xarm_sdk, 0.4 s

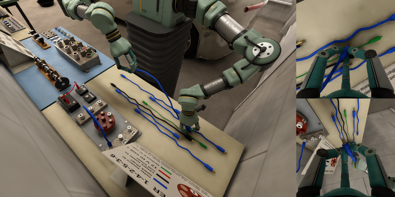R 406 158 1092, -8 49 -87, -73 57 39, 8, tips 0 -8 143, 18 10 147, -7 1 142. L 348 499 850, -4 26 -97, -15 95 26, 12, tips 0 15 145, 12 -7 146, -12 -5 145. Base. Camera 733 536 1535, -46 -39 -80, -66 75 2
right.set_servo_cartesian([405.6, 158.4, 1092.3, 155.9, 18.2, -135.8])
right.set_gripper_position(46)
right.move_thumb(0.0, -8.5, 142.5)
right.move_index(17.9, 9.9, 146.8)
right.move_middle(-6.5, 0.5, 141.6)
left.set_servo_cartesian([348.0, 498.9, 849.8, 165.0, 0.2, -171.2])
left.set_gripper_position(74)
left.move_thumb(0.0, 14.9, 145.4)
left.move_index(12.5, -6.9, 145.9)
left.move_middle(-12.2, -5.3, 145.4)
base.move(0.0, 0.0, 0.0)

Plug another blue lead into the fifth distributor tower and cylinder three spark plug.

right.set_servo_cartesian([411.8, 150.3, 1072.0, 155.4, 17.9, -137.5])
right.set_gripper_position(32)
right.move_thumb(0.0, 4.6, 134.6)
right.move_index(-10.1, -10.1, 126.8)
right.move_middle(12.4, -5.6, 128.6)
left.set_servo_cartesian([355.1, 493.5, 867.4, 165.1, 0.2, -171.2])
left.set_gripper_position(73)
left.move_thumb(0.0, -7.1, 132.6)
left.move_index(-16.0, 9.7, 123.8)
left.move_middle(15.5, 8.0, 124.8)
base.move(0.1, -0.2, 0.0)
